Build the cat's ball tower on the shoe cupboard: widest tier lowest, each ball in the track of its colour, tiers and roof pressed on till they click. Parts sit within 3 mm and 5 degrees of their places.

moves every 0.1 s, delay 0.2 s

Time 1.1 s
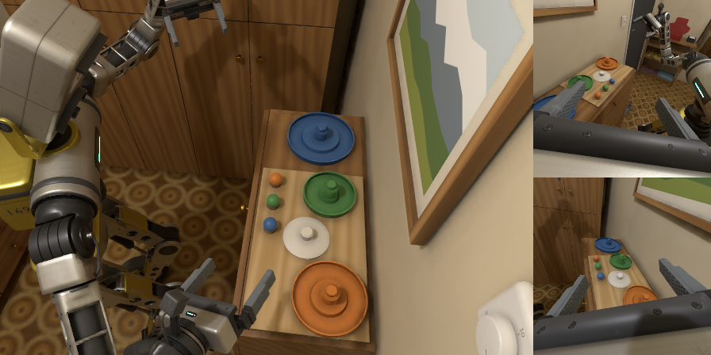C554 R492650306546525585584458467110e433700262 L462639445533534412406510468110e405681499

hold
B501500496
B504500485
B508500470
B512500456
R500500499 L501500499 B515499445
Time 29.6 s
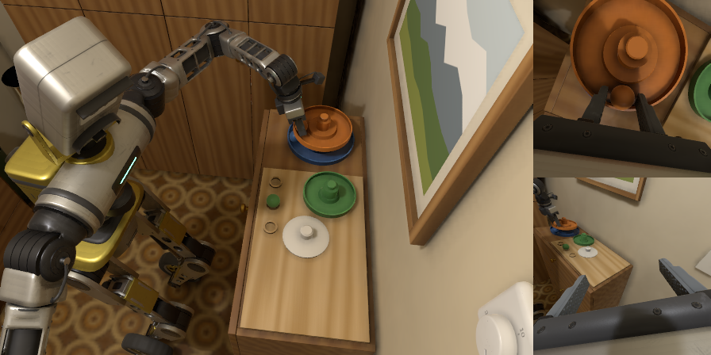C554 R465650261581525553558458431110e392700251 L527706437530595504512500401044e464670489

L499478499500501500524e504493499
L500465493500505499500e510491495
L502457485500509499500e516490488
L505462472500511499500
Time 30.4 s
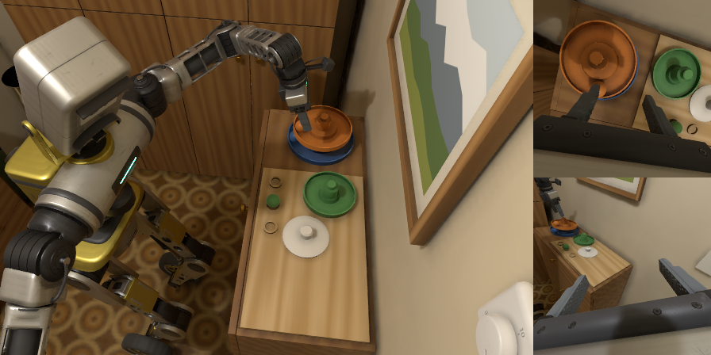C554 R465650261581525552558458431110e392700251 L530685420532595497492500400068e479664477

L513515450500511499500
L514520453500511499500
L514523458499510498500
L512523469499506499500
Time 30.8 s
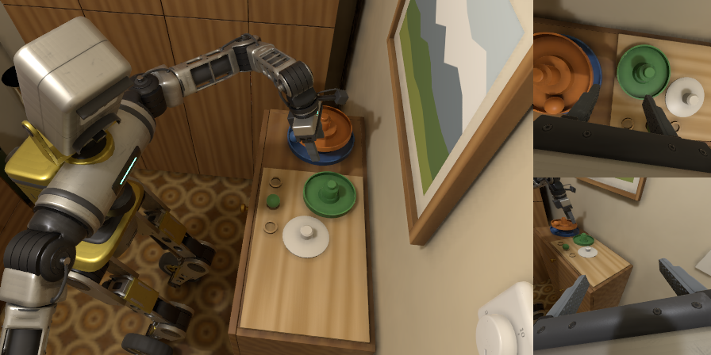C554 R465650261581525552558458431110e392700251 L536691398532594492475500403068e490666463

L509520481
L505514491500501499500
L503507497
L501502500
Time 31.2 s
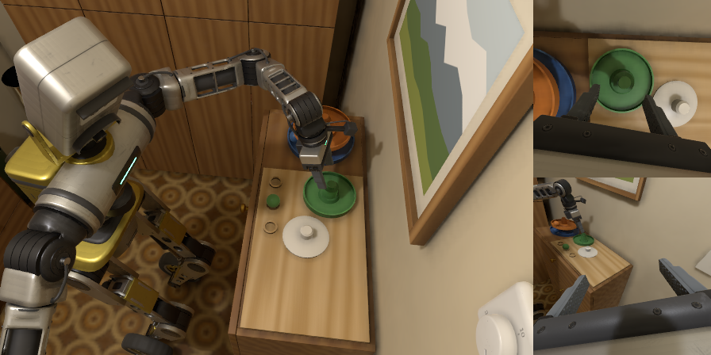C554 R465650261581525553558458431110e392700251 L540699388533594490469500405068e494669456

hold
hold
L503509499
L506518499
L508524498
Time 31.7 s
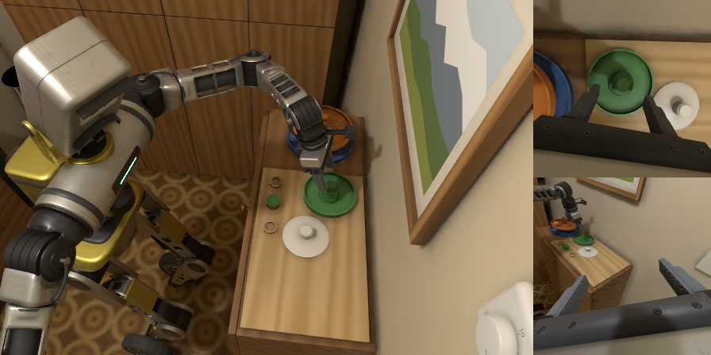C554 R465650261581525553558458431110e392700251 L541701387533594490469500405068e494670456

L509525498
L507520498
L505513499
L502506499
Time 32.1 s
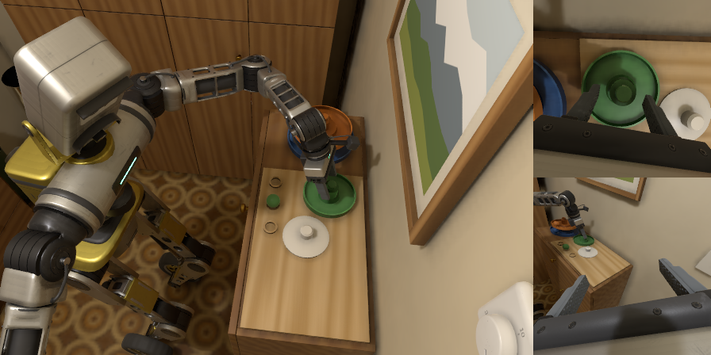C554 R465650261581525553558458431110e392700251 L544711387533594490469500405068e494675455

hold
hold
L500500500500500500460
L500500500500500500460
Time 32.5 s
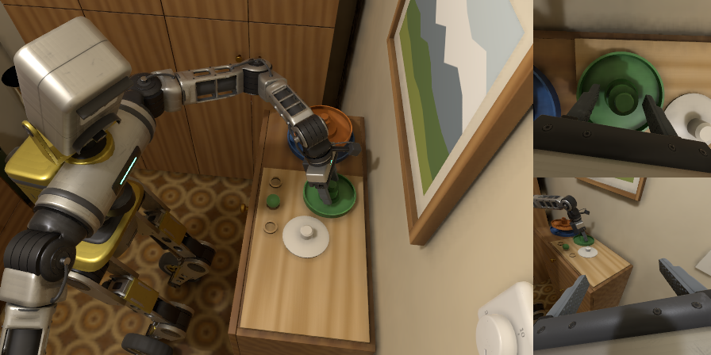C554 R465650261581525553558458431110e392700251 L545713386533594490469500405068e494675455

L500500500500500500460
L500500500500500500490
L500498500500500500490
L500490501500500500490
L500479504500499500500
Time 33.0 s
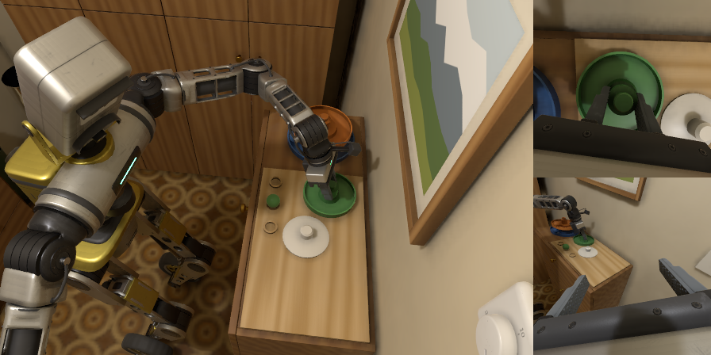C554 R465650261581525553558458431110e392700251 L545713386533594490469500405038e494675455

L499469515500495500500
L499464527500491500500
L499465536500489500500e491482520
L498469541500488501500
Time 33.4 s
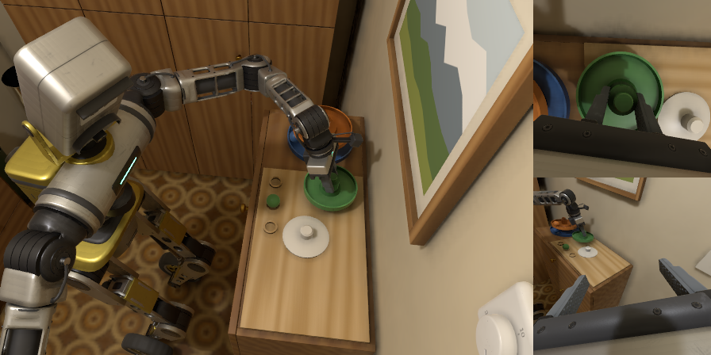C554 R465650261581525553558458431110e392700251 L544703391534594491474500403038e493670458

L498474545500488501500
L498477547500489500500
L498480548500489500500
L498483549500489500500
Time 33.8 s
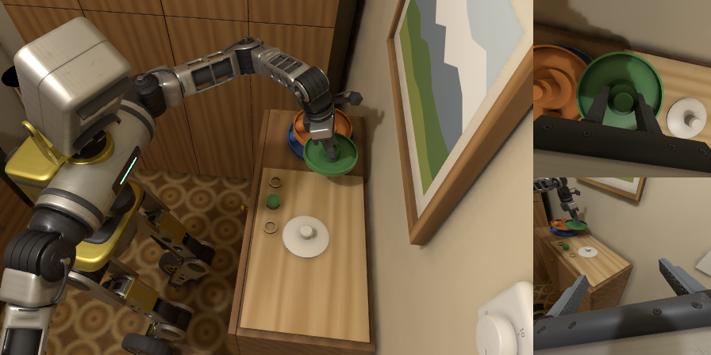C554 R465650261581525553558458431110e392700251 L544690410534594497492500400038e486665468

L498488549501489500500
L498494546501490500500
L499505534500493500500
L499514520
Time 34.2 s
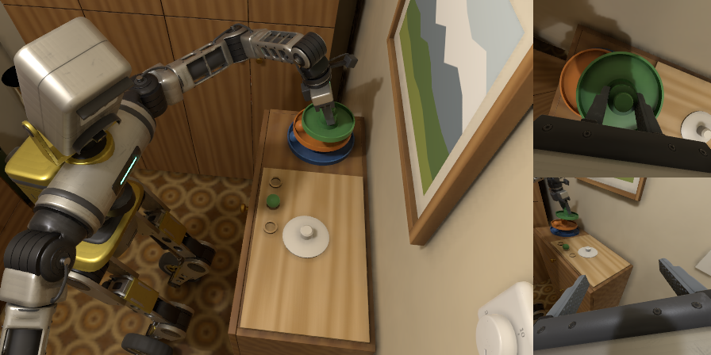C554 R465650261581525553558458431110e392700251 L543683431534594503508500400038e478664478

L500512508
L500507502
hold
hold
